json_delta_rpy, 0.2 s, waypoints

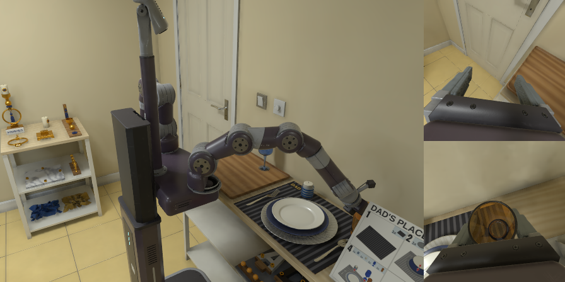R 600 -526 919, 69 -9 -72, -14 -99 0, 73. L 220 526 946, 73 45 -51, 55 -84 3, 94. Base. Camera -438 -1069 1674, 47 78 -40, 86 -52 0

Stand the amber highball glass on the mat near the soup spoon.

{"right": {"position": {"x": 0.2, "y": -0.2, "z": -7.4}, "rotation": {"roll": -0.1, "pitch": -0.2, "yaw": -0.1}, "grip": 0.67}, "left": {"position": {"x": -0.3, "y": 0.3, "z": -0.1}, "rotation": {"roll": 0.0, "pitch": -0.1, "yaw": 0.0}}}
